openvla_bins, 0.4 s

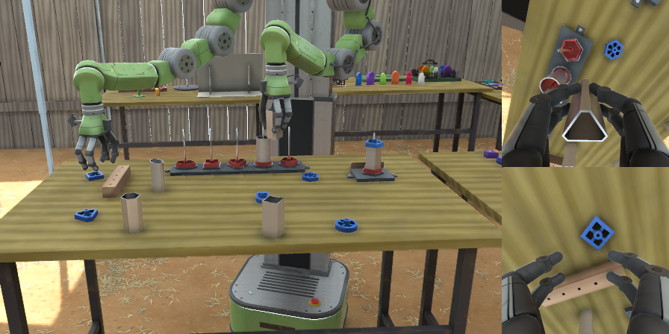R -447 -10 1420, 1 95 30, 34 -29 90, 64, tips 18 -40 141, 18 40 141, -18 40 141, -18 -40 141. L 73 -121 1418, 1 95 31, 44 27 -85, 8, tips 19 12 145, 18 -13 145, -18 -26 146, -18 26 146. Base. Camera 478, -2 -95 -31

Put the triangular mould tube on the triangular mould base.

130 126 128 128 128 129 129 128 128 128 128 128 128 128 128 128 128 128 128 130 127 128 128 128 129 0 128 128 128 128 128 128 128 128 128 128 128 128 136 119 134
